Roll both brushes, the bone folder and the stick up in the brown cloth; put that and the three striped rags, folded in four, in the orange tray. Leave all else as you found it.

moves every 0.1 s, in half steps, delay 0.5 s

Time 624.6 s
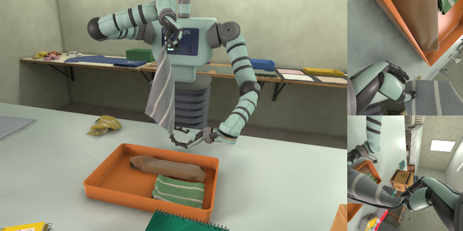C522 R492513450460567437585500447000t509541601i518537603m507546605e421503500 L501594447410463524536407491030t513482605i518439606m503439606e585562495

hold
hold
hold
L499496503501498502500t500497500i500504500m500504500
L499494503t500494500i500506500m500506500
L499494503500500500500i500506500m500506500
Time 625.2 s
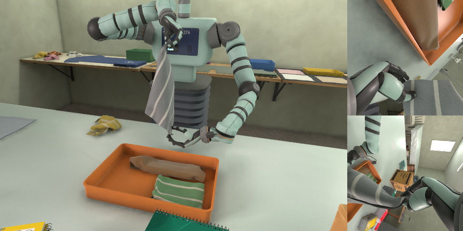C522 R492513450460567437585500447000t509541601i518537603m507546605e421503500 L499594447410463523536407491030t513482605i518439606m503439606e584562496

Lt500495500i500506500m500506500
L499494503t500498500i500502500m500502500
L499492503t501487496i499510497m500506498e494504502
Lt503474489i499518492m500510495
L499494503502500499500t503472486i499520491m500511495
L499492503t502483492i500511495m500506497
Lt501490496i499509497m500502500
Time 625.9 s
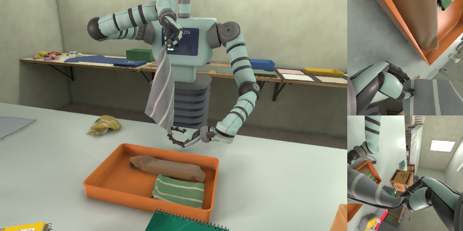C522 R492513450460567437585500447000t509541601i518537603m507546605e421503500 L499594447410462523537407491017t513476605i518446606m503446606e584562496

Lt500495499i499506499m501501501
L499496503t500498500i499504499m501500501
Lt500500501i500503500
L499496503t500501501i500502500m500500501
Lt500503502i500501500
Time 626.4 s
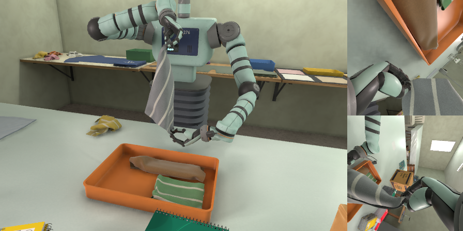C522 R492513450460567437585500447000t509541601i518537603m507546605e421503500 L499593447410462522536407490000t514462600i518455603m503455602e584563496

hold
Lt500502501
hold
Lt500501500
hold
Lt501495499i500504499m500502500
